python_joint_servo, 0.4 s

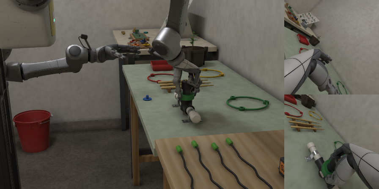R joints 96 36 -119 102 -143 38 -80, 587 -62 78, 1 -1 -100, 92 40 0, 48, tips 13 19 134, 26 82 136, 7 83 135, -11 47 60. L joints -35 5 -2 128 -131 9 -137, 429 196 191, 78 -62 -7, -62 -78 -3, 104, tips 9 10 133, 25 -112 135, 7 -113 135, -11 -113 131. Torso joints 770. Camera 149 -1342 500, 20 93 -30, 98 -21 -2
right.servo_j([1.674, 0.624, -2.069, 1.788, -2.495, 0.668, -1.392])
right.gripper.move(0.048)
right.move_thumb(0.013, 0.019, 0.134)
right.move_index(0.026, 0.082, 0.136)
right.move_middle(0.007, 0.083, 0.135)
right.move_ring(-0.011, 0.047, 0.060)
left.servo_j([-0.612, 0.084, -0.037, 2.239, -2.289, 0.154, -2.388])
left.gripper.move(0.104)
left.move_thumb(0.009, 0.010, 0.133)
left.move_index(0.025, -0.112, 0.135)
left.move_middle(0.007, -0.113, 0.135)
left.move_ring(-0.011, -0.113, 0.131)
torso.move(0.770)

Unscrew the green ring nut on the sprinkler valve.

right.servo_j([1.673, 0.633, -2.071, 1.792, -2.503, 0.654, -1.398])
right.gripper.move(0.035)
right.move_thumb(0.013, 0.017, 0.134)
right.move_index(0.026, 0.083, 0.136)
right.move_middle(0.008, 0.083, 0.135)
left.servo_j([-0.613, 0.083, -0.038, 2.240, -2.290, 0.154, -2.389])
